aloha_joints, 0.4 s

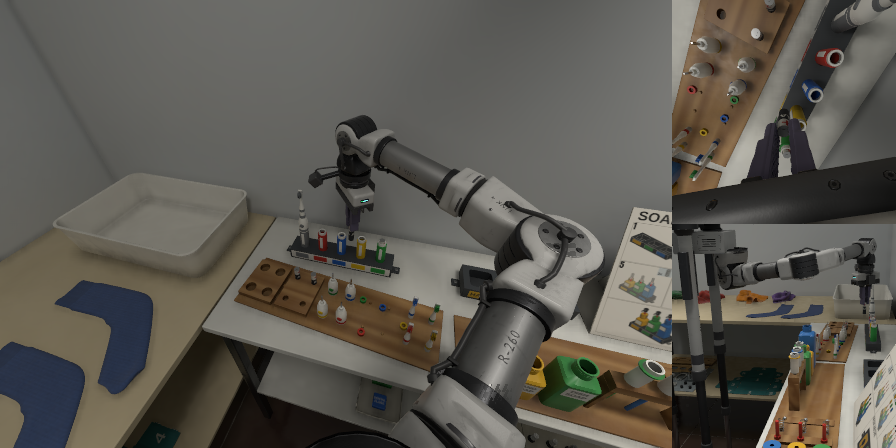R joints 39 99 -84 93 -81 96 -67, 775 77 980, 0 0 -100, 85 52 0, 12. Torso joints 625. Base. Camera 253 16 1426, 75 15 -65, 19 -98 0
[0.675, 1.720, -1.465, 1.616, -1.421, 1.668, -1.162, 0.11, 0.625, 0.000, 0.000, 0.000]

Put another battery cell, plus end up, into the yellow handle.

[0.659, 1.706, -1.491, 1.491, -1.452, 1.658, -1.275, 0.00, 0.625, 0.000, 0.000, 0.000]
